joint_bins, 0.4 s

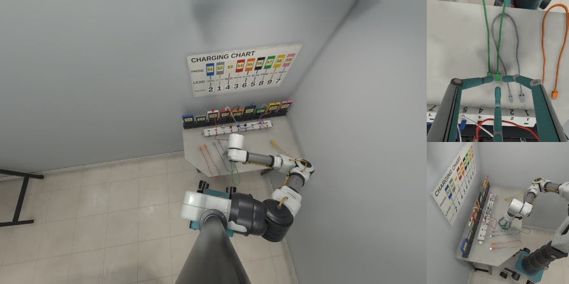R joints 51 35 -81 137 47 -99 9, 391 -26 40, 16 7 -98, 9 99 9, 23, tips 0 -18 199, 15 9 199, -15 9 200. Torso joints 429. Base. Camera 37 4 1079, 35 7 -93, 20 -98 0

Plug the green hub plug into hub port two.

123 127 123 120 120 135 125 34 128 128 128 128 128 128 128 128 128 128 128 128 128
